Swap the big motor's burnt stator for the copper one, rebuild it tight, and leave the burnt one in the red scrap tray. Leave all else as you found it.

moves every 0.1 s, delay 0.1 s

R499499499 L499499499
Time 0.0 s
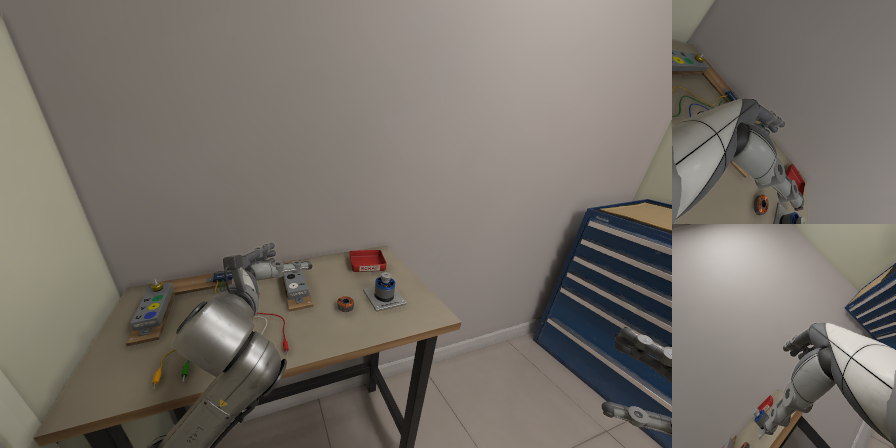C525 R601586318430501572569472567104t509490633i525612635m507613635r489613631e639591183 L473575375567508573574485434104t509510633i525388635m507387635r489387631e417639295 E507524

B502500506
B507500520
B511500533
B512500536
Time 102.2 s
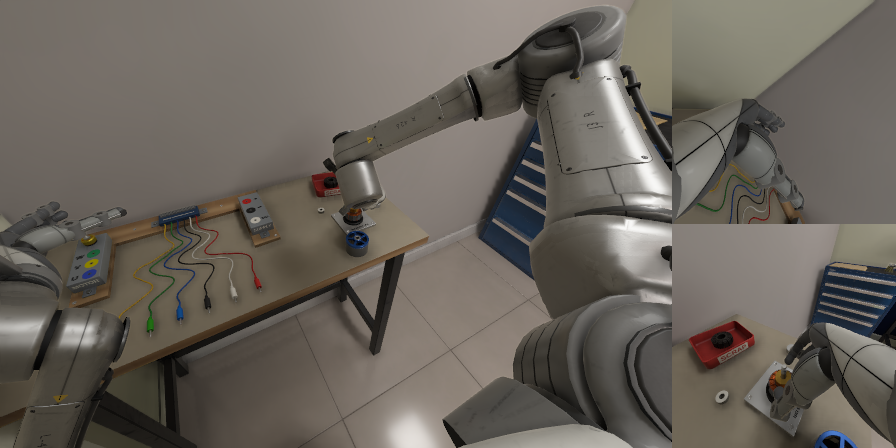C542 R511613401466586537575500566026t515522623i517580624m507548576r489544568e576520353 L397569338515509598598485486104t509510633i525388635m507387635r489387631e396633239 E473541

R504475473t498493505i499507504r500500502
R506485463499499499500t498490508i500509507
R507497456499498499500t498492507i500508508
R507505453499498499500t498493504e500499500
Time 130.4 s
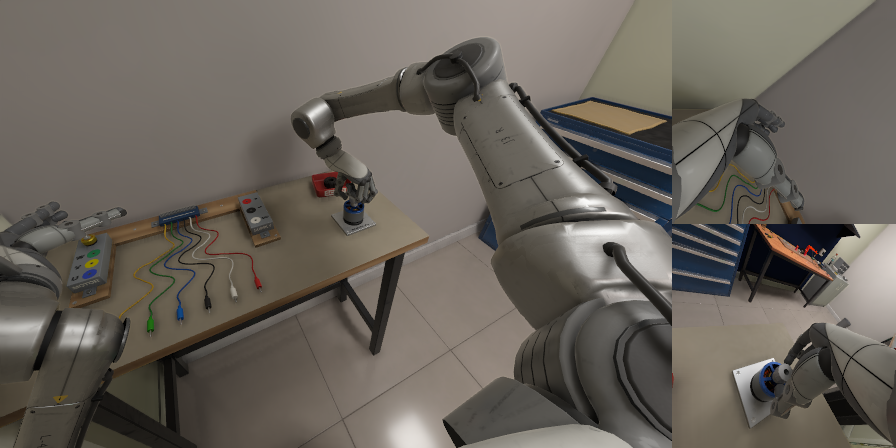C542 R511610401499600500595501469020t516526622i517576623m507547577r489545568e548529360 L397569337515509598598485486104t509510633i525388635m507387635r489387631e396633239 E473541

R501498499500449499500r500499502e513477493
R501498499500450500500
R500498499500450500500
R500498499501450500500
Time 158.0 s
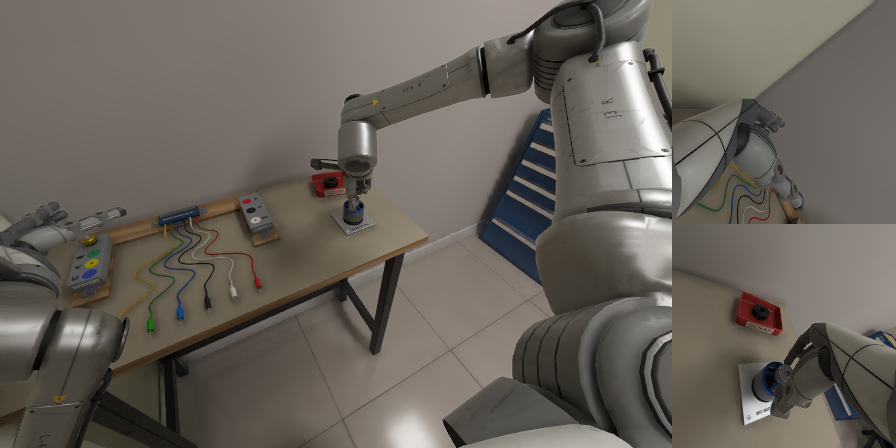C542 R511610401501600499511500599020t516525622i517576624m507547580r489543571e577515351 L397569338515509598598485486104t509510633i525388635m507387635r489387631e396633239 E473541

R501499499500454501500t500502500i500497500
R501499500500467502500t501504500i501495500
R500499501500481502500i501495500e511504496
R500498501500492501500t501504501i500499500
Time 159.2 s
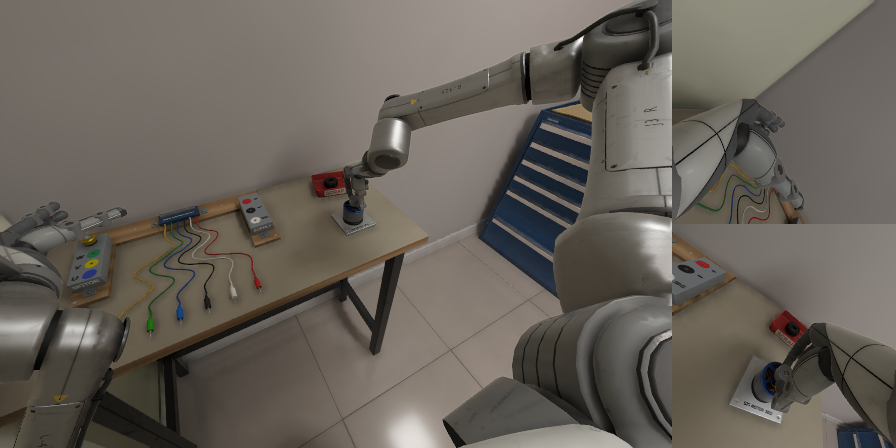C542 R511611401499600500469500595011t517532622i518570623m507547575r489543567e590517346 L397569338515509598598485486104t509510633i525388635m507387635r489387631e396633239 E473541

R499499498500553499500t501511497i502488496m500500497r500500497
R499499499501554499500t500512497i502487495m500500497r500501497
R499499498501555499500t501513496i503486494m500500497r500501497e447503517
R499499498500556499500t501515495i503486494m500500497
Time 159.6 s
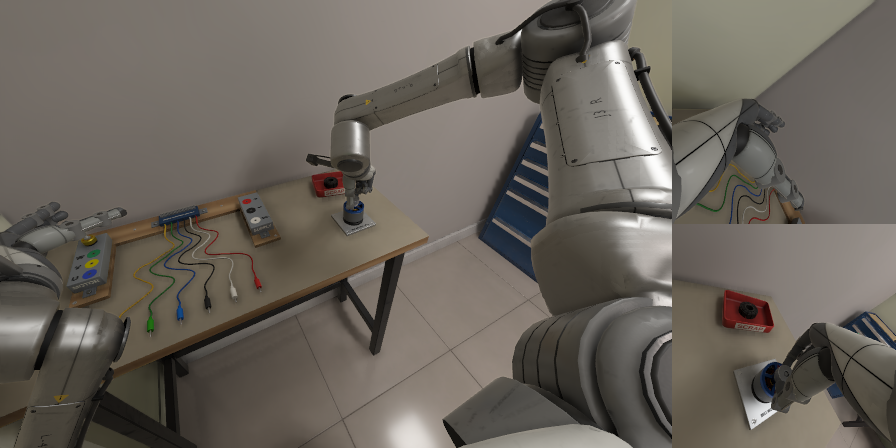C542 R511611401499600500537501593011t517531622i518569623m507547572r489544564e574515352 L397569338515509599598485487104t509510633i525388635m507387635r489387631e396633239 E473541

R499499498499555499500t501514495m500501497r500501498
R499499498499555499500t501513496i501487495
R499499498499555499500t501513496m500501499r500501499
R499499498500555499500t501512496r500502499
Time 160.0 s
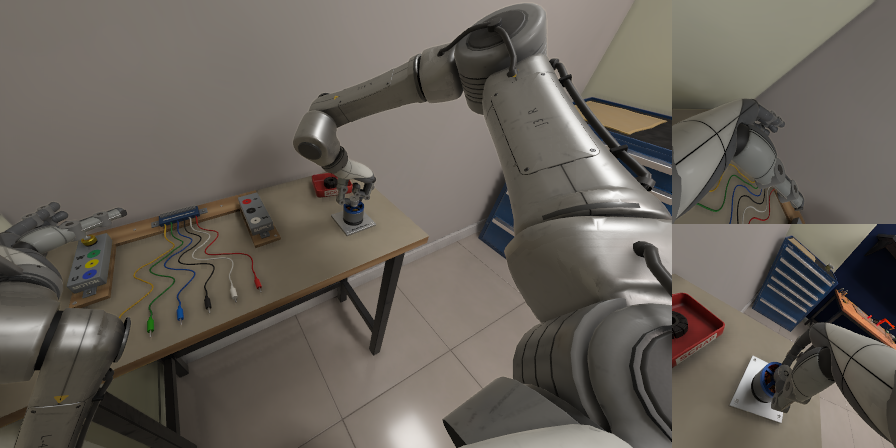C542 R511611401499600500597501525011t517532622i518569623m507548568r489545561e556520358 L397569337515509599598485487104t509510633i525388635m507387635r489387631e396633239 E473541

R499499498500555500500t501512497e477524507
R499499498500554500500t501512497i502488495
R499499499500552500500t501512497
R499499499500550500500t501510497i502490496
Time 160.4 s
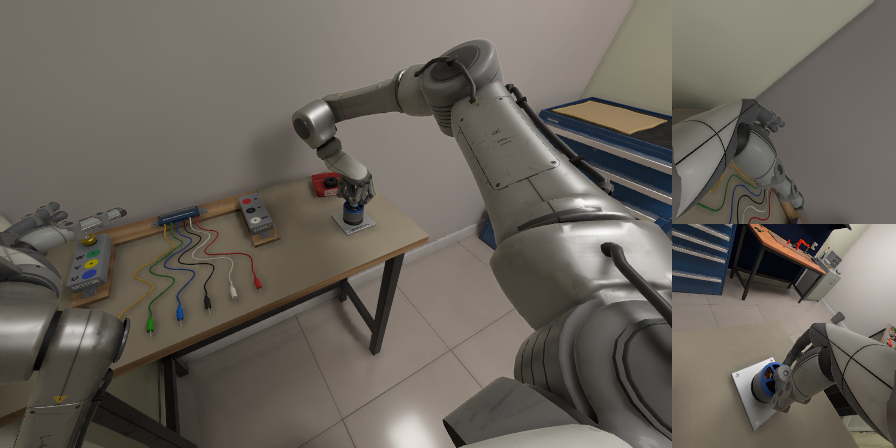C542 R511611401500600501584500446011t517532622i518569623m507548568r489547560e548530361 L397569337515509598598485486104t509510633i525388635m507387635r489387631e396633239 E473541

R499499499500547500500t501510497
R499499499500544501500t501510497i501490496
R499499499500541501500t501510497
R498499498500538501500
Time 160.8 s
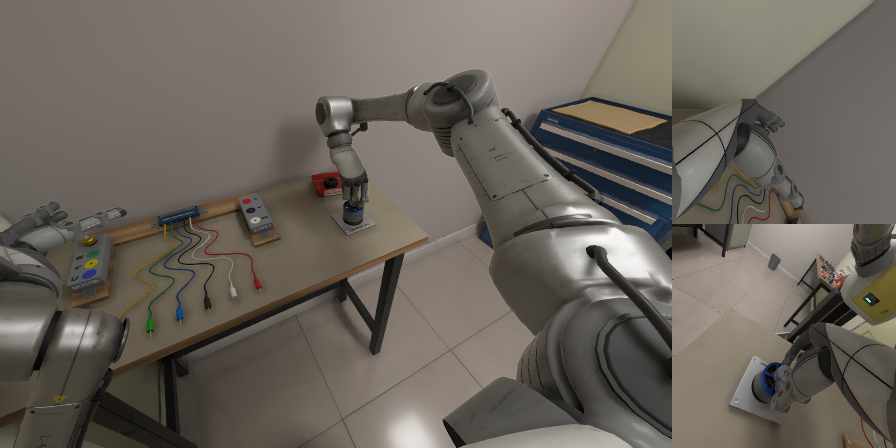C542 R511611401500600500530500405011t517531622i520569623m507548568r489547560e550539362 L397569337515509598598485486104t509510633i525388635m507387635r489387631e396633239 E473541

R497499498500534500500
R498499499500531500500
R499499499501527501500t502512496
R498499499501522501500t502513496i500490496
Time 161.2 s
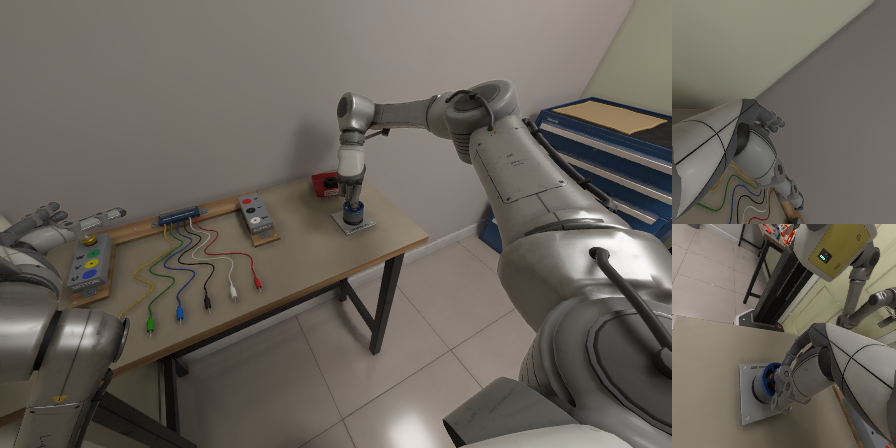C542 R511611401501600500486500401011t516531622i520569623m507548568r489547560e560543362 L397569337515509598598485486104t509510633i525388635m507387635r489387631e396633239 E473541

R497499499500517500500e510500498
R497499500500512500500
R498499499500507500500
hold
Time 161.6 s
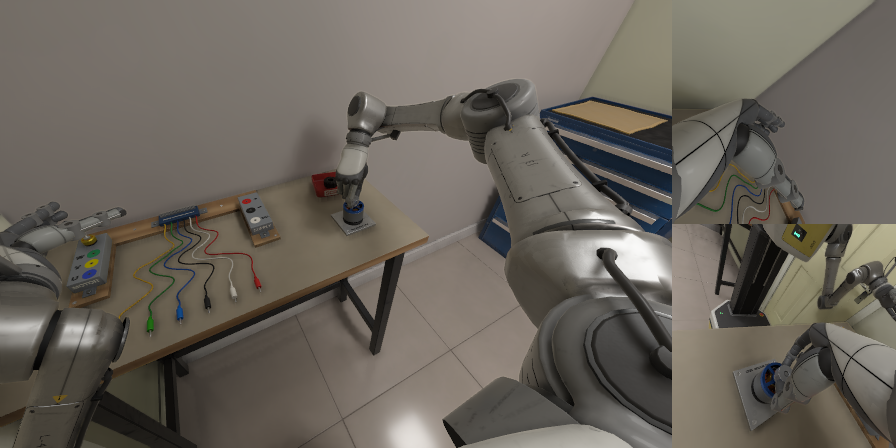C542 R511611401500600499460500408011t516531622i519568623m507548568r489547560e566542361 L397569338515509598598485486104t509510633i525388635m507387635r489387631e396633239 E473541

hold
hold
R499499498500500500500i501490496
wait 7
R499499499t503512497i501491497
R499499499501499500500t501505499i500496499
Rt500499500i499500500
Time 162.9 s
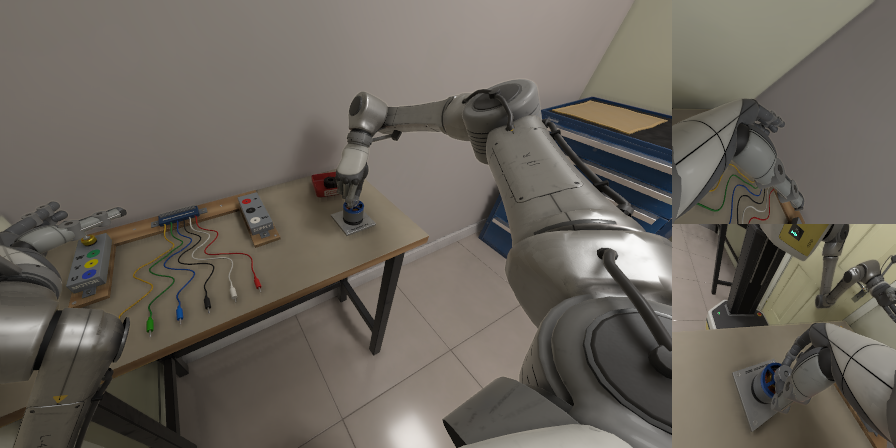C542 R511611401500600499459499409011t516531622i520568623m507548568r489547560e566542360 L397569337515509598598485486104t509510633i525388635m507387635r489387631e396633239 E473541

R499499499501500500500
Rt500499500i500501500
R499499499
Rt500498500i500502500
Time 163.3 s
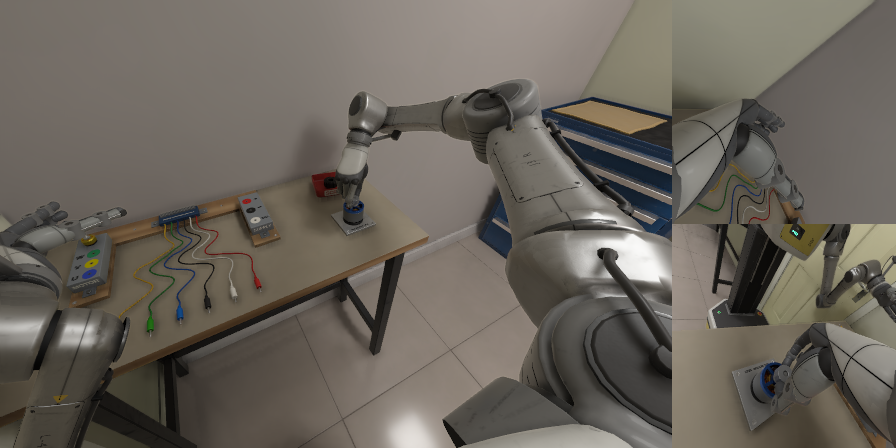C542 R511611401500600500460500408015t516529622i520570623m507548568r489547560e567542360 L397569337515509598598485486104t509510633i525388635m507387635r489387631e396633239 E473541

Rt499494500i499506500m500500502r500499502
Rt499495500i498508500m500499506r500498505
Rt500497500i498505500m500500506r500499506
R500499498500499500500t500501500i499501500m500500507r500499506
R500499498500495500500t500501500m500500506r500499505
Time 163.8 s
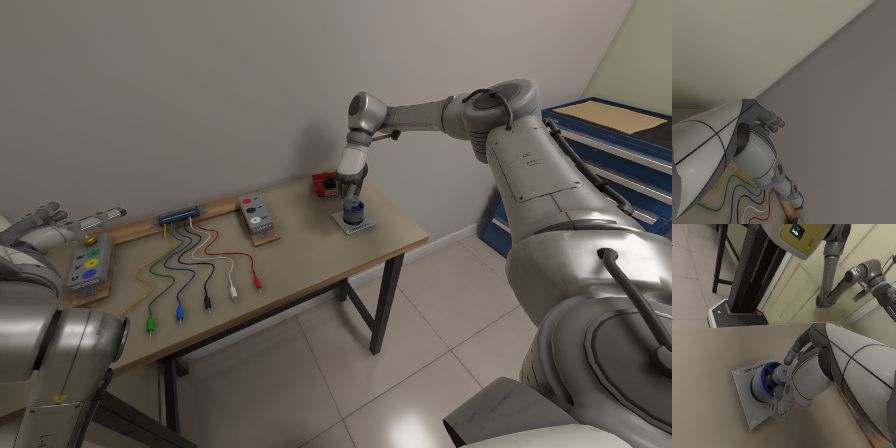C542 R511611401500600500460500408023t515524622i518578623m507547573r489545565e567542360 L397569337515509598598485486104t509510633i525388635m507387635r489387631e396633239 E473541

R500499499501488500500m500499505r500498504
R500499499501478500500r500499503
R499499498500472499500t501502500i500498500
R499498498500477499500t501505500i500495500
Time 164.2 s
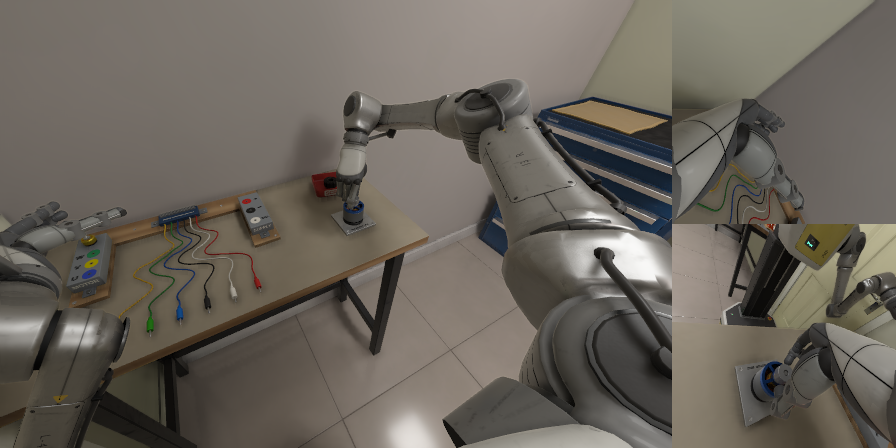C542 R511611401499600500478500402021t515525622i518577623m507547580r489543570e562542361 L397569337515509598598485486104t509510633i525388635m507387635r489387631e396633239 E473541

R500498498500485499500t501505500
R500499498500493500500t501505500i500496500
Rt501505500i501496500
Rt501506498i501495498
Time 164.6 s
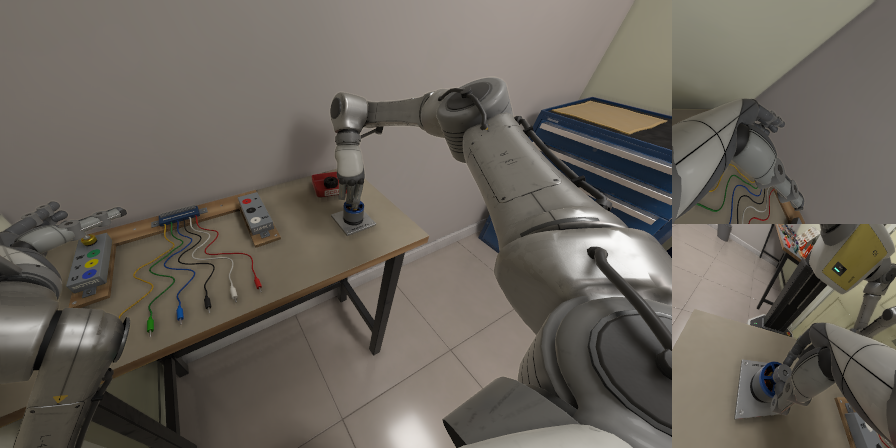C542 R511611401500600500502500400014t516530622i518572623m507547580r489544571e557542362 L397569337515509598598485486104t509510633i525388635m507387635r489387631e396633239 E473541

Rt501513496i502488495m500500497r500500497
Rt502517494i503484493
R501498498500501500500t501516495m500500496r500500497
R501498498500506500500t501517495i502484494m500500497r500500497
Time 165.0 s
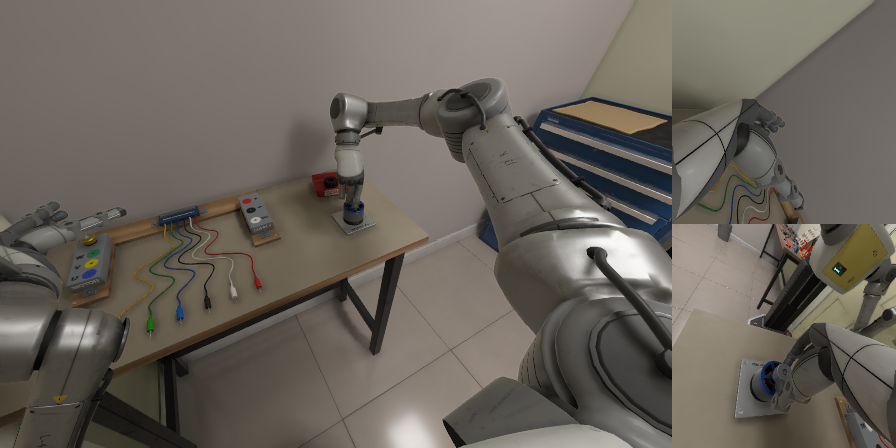C542 R511611401500600500502500400010t517532622i518570623m507547577r489544568e556542362 L397569337515509598598485486104t509510633i525388635m507387635r489387631e396633239 E473541

R501498498500512500500t501518494i502483493m500500497r500500497
R501498499500517500500t502519493i503483492m500500497r500500497
R501499499500519500500t502519493m500500497r500501497
R501498498501518500500t502518494i503485493m500500497r500501497
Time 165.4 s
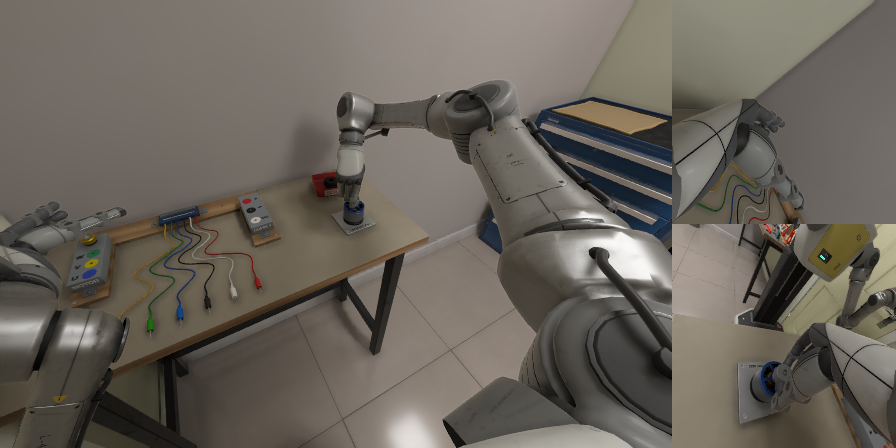C542 R511611401500600500487500401010t517532622i518569623m507547573r489544565e560543362 L397569337515509598598485486104t509510633i525388635m507387635r489387631e396633239 E473541

R501498498501516500500t501517495i502486494m500500497r500501497
R501498499500513500500t502517494m500500497
R501498499500510500500t502517494m500501498r500501498
R500498498500506501500t502517495i502487495m500501498
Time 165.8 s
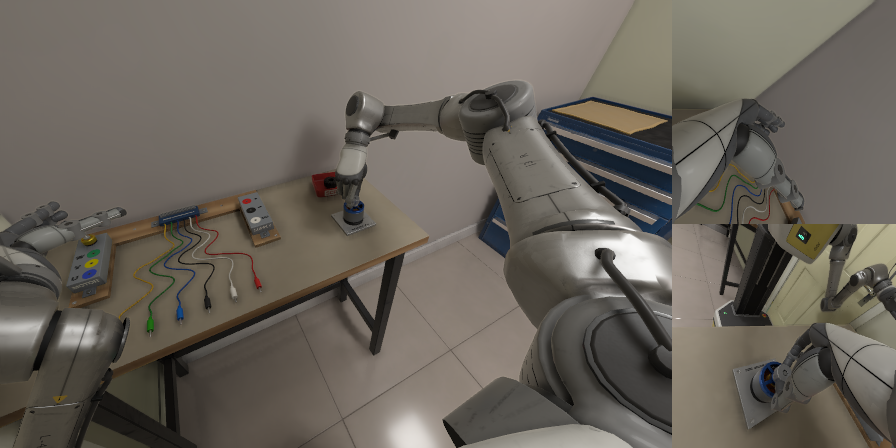C542 R511611401501600500465500406010t517531622i519568623m507547570r489545562e565542361 L397569337515509598598485486104t509510633i525388635m507387635r489387631e396633239 E473541

Rt502516495m500502499r499502499
Rt502516495m500501499
Rt502516495i501488495
Rt501511497i500492497
Rt500503499i500498499
R501499499500501500500t500499500i501500500
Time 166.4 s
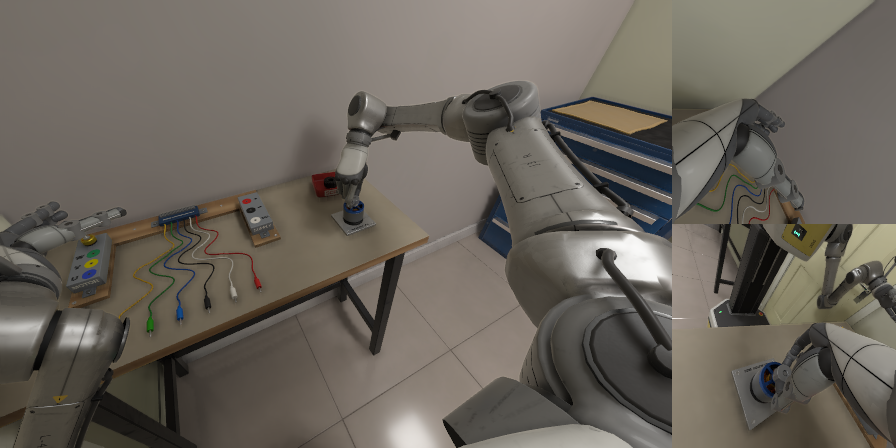C542 R511611401500600500461500408012t516531622i519568623m507549567r488547560e567542360 L397569337515509598598485486104t509510633i525388635m507387635r489387631e396633239 E473541

Ri500501500
Rr500499500
R499499499t500499500i500501500
Rt500497500i500503500
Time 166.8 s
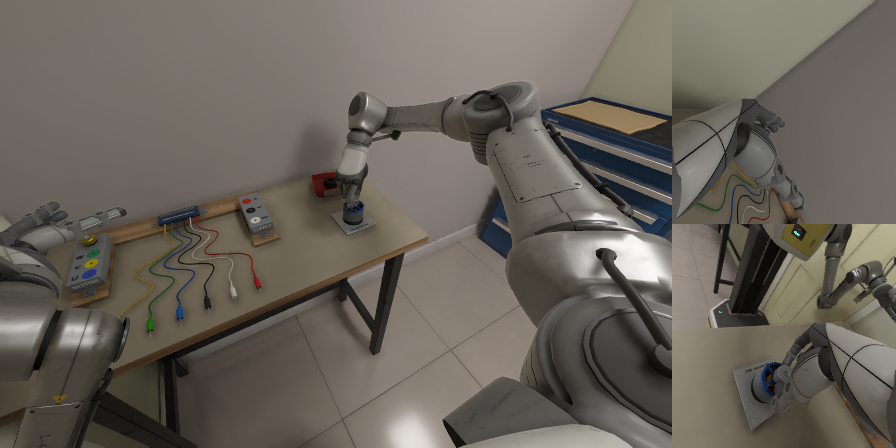C542 R511611401500600500461500408014t516529623i519570623m507549567r488547560e567543360 L397569337515509598598485486104t509510633i525388635m507387635r489387631e396633239 E473541

Rt499494500i499507500m500499504r501499504
Ri498507500m500499506r501499506
Rt500498500i498504500m500500506r500499506
Rm500500507r500499506
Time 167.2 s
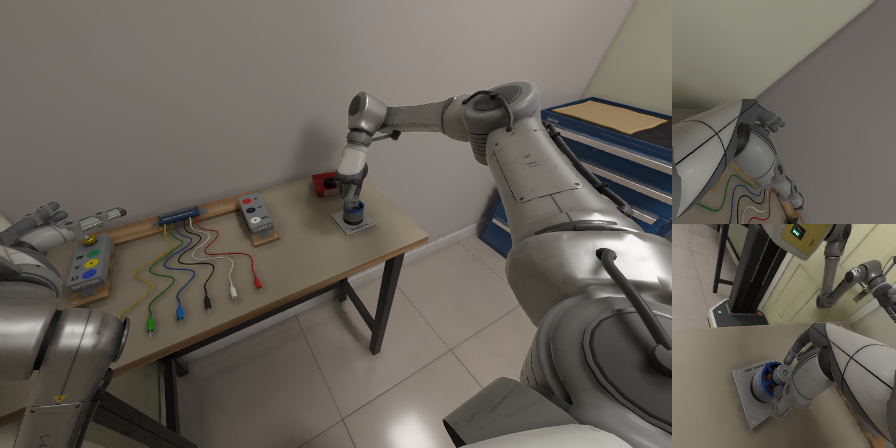C542 R511611401500600500460500408023t515524623i518577623m507548572r489545565e567543360 L397569337515509598598485486104t509510633i525388635m507387635r489387631e396633239 E473541

R500498498500499500500m500500506r500499505
R500497498m500499505r500499504
R500492499
R500485499t500498500i500502501
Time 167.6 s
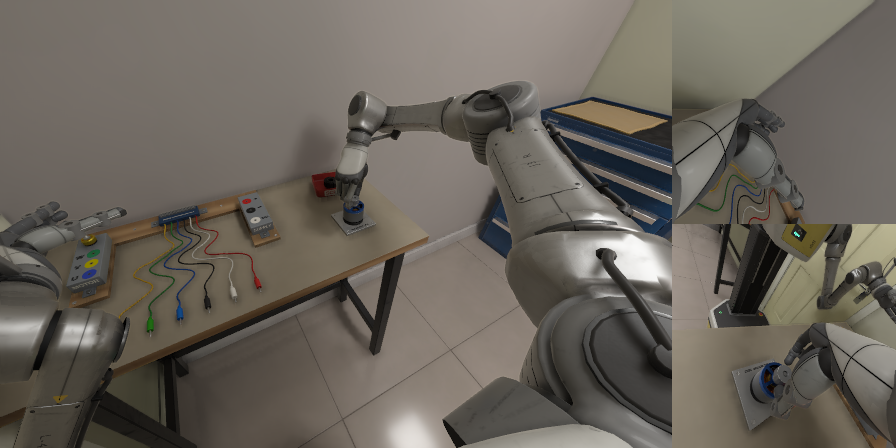C542 R511610401500600500461500408022t515524622i517578623m507547579r489544571e567543360 L397569337515509598598485486104t509510633i525388635m507387635r489387631e396633239 E473541

R500477498501499500500t499494500i499505501
R500471496500498500500t498491504i499508504
R501470493500495500500t498491505i499509505e496484499
R502474490500491499500
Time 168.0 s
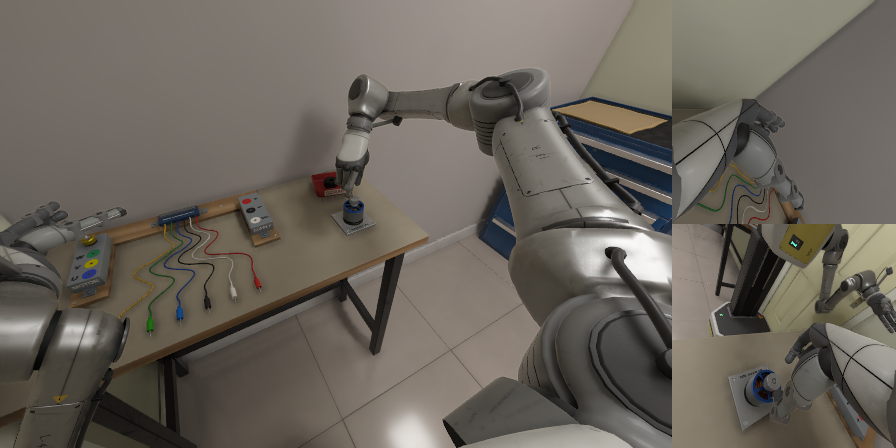C542 R511601401499600500463500407030t514519624i516583625m507547580r489544571e568538360 L397569337515509598598485486104t509510633i525388635m507387635r489387631e396633239 E473541

R503479486500487499500t499496502
R504484483500484500500
R505487482500483500500t500500501
R505487482499483500500
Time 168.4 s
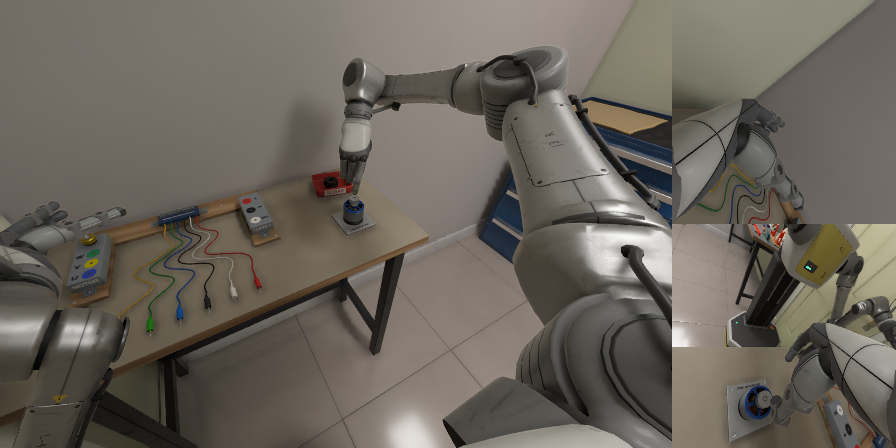C542 R513592395499600501484501401039t513512628i516589629m507547580r489544571e569531358 L397569337515509598598485486104t509510633i525388635m507387635r489387631e396633239 E473541

R504487483499484499500
R504487483500484499500
R503488484500485500500
R503490487499488500500
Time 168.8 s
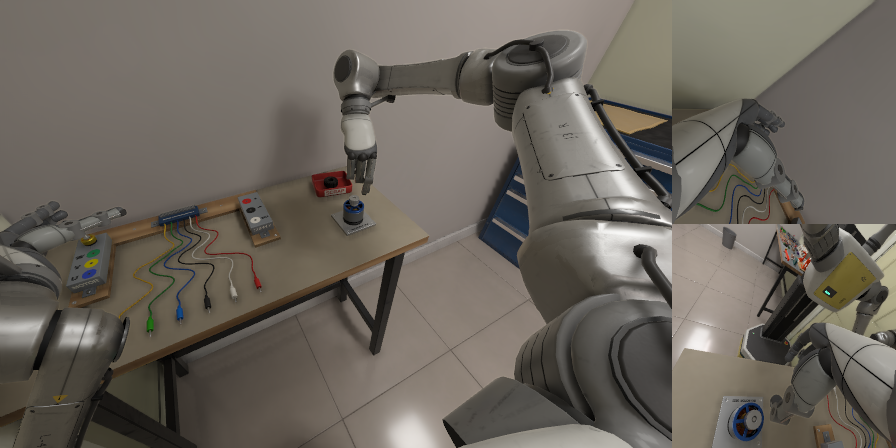C542 R515587388500600501509501400038t513513629i516589629m507547580r489544571e570527357 L397569337515509598598485486104t509510633i525388635m507387635r489387631e396633239 E473541

R502493490499492499500
R501495493500494499500
R501497496
hold
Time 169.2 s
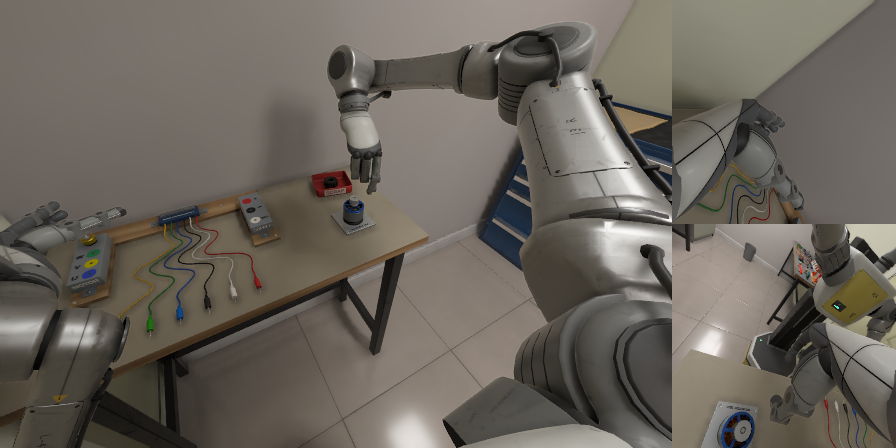C542 R516584384500600501521501402038t513513629i516589629m507547580r489544571e571524356 L397569337515509598598485486104t509510633i525388635m507387635r489387631e396633239 E473541

hold
hold
hold
hold
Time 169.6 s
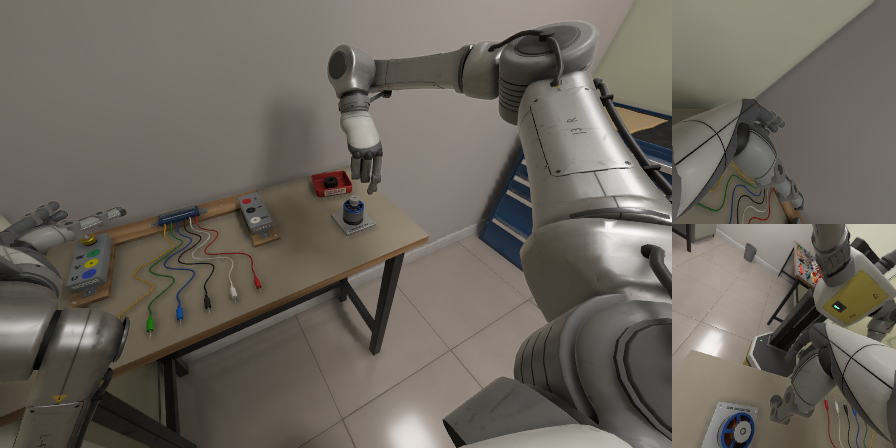C542 R516584384500600500521500402038t513513629i516589629m507547580r489544571e571524356 L397569337515509598598485486104t509510633i525388635m507387635r489387631e396633240 E473541

hold
hold
hold
hold
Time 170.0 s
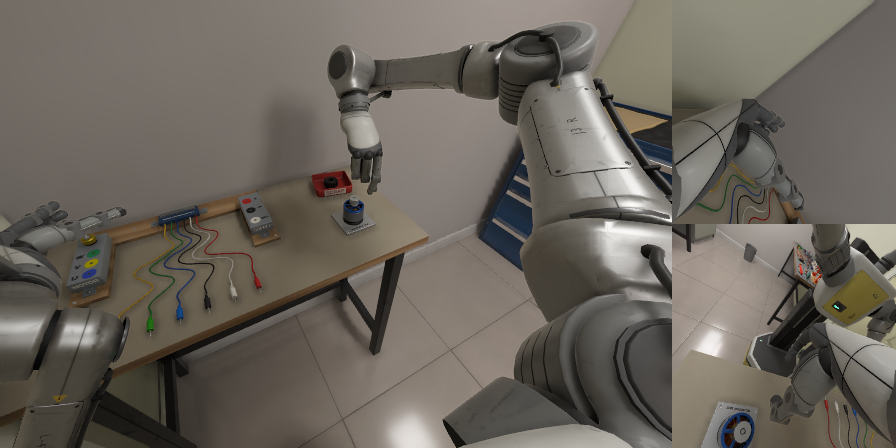C542 R516584384500600500521500402038t513513629i516589629m507547580r489544571e571524356 L397569337515509598598485486104t509510633i525388635m507387635r489387631e396633240 E473541

done
